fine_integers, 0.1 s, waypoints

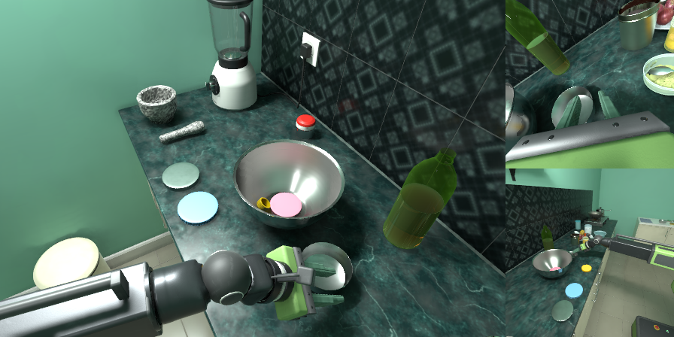R 228 924 61, 15 77 -62, 92 -33 -19, 40. Camera 399 655 646, -63 35 -69, 48 88 0
22815,92372,6074,-19988,-12724,-7873,4032

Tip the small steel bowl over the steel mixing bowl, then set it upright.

22025,88080,13081,-17369,-11048,-9842,4032
